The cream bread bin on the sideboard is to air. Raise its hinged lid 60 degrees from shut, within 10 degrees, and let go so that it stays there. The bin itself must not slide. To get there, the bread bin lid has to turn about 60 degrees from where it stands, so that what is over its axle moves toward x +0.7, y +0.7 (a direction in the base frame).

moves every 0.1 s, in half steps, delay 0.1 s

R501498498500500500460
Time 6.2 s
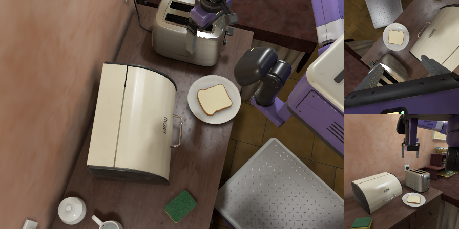C568 R532727402500600500427500431110e604678444

R501508490497504500460
R501524477495510503460
R501544466490516505460
R501558456486520507460
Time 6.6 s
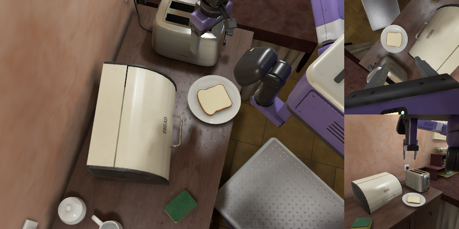C568 R532733398498600496423496437070e604681446

R499570446483524507460
R499580438481528507479e507544517
R497586436479530508500
R498586439481530510500
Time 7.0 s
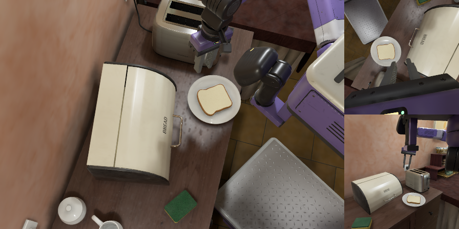C568 R532748387492599485413486453028e604688448

R496586441481530510500
R492588442479530508500
R489590445479530508500
R487590448481530510500e501576508
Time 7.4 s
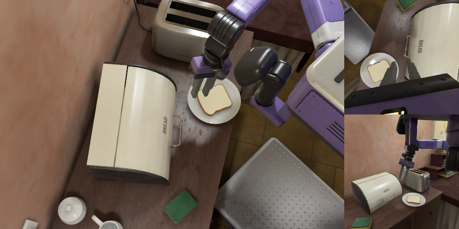C568 R530771372480594472406474480028e604706452

R486584456481528510500
R486574464483524507500
R486560474486520507500
R489546482490516505500
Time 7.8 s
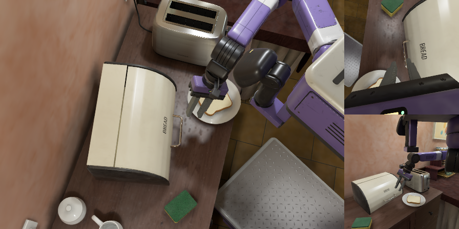C568 R526788364469588465406467502028e604724452

R492528491495510503500
hold
hold
hold
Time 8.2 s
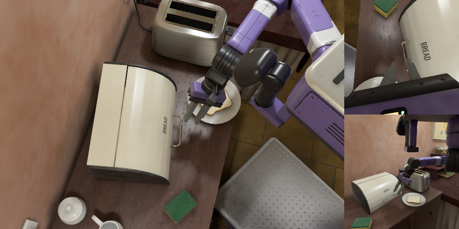C568 R525792363466587465406466507028e604730451

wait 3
R503496500
hold
hold
R500502497502500501500
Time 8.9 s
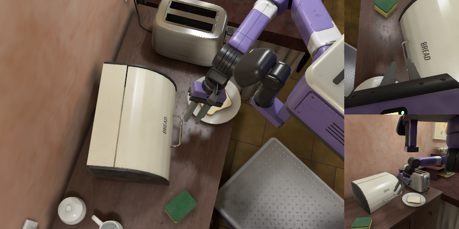C568 R526792363466587465406466507028e604729451

R491522489502500510500
R479542482501500520500
R470550476502500525500
R467550477502500525500
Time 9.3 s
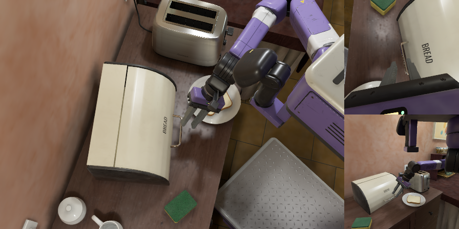C568 R521800359455583466411454506028e605742449

R472540481503500521500e510570480
R478526486502502515500e505546486
R488512492501502508500
R497502497
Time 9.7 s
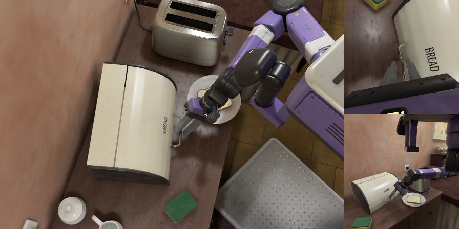C568 R516807356446577467417445506028e606752446

hold
hold
R501496498500500500472
hold
hold
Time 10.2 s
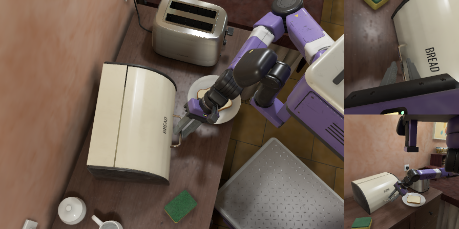C568 R516807356445577467417444506012e607753445

hold
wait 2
R500494500
R500486500498500496500
R494474500499500492500
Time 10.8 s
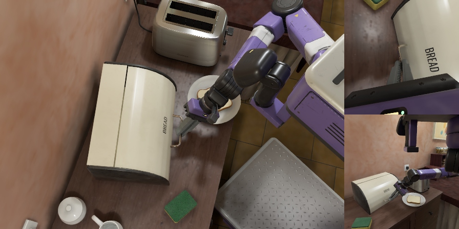C568 R516806356447578467416445506008e605752446

R490460502499500489500
R483448501499500486500e451438510
R477442501499500483500e442424508
R470438503499500483500
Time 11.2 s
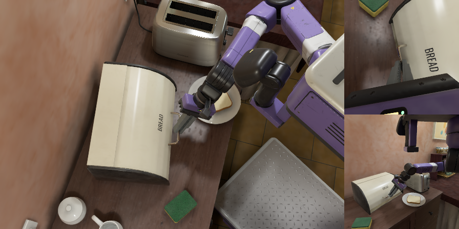C568 R513797356457584466410457507008e594739447

R465440504499500483500
R460442503500500482500
R456444504500500482500
R452448503497500482500
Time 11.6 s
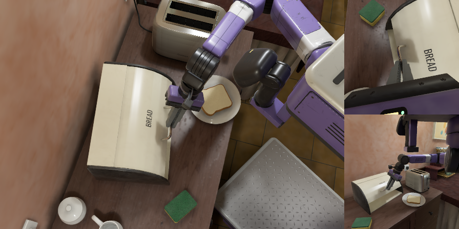C568 R507786357470589465405470507008e585728446

R449454503497500482500
R449460503499502483500e444462472
R454468504499506486500
R460476503499508489500
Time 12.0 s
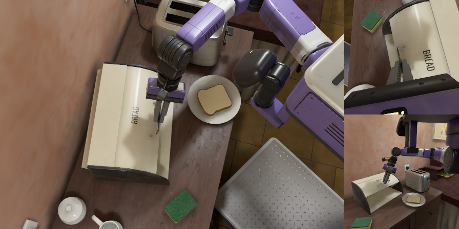C568 R496776358485592463401487507008e570718439

R465482504501510493500
R469486508500506497500
R475490510501502498500
R481494510
